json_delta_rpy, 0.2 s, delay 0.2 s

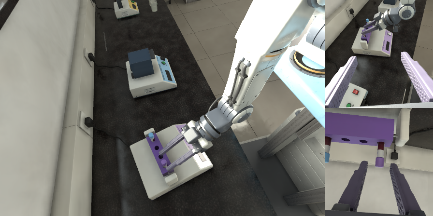R 769 -57 989, 83 18 -52, -22 98 0, 40. L 559 207 1199, 35 -75 -55, -91 -42 0, 80. Camera 756 95 1485, -3 -56 -83, -97 22 -12

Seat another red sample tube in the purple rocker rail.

{"right": {"position": {"x": -4.0, "y": -1.5, "z": 30.1}}}
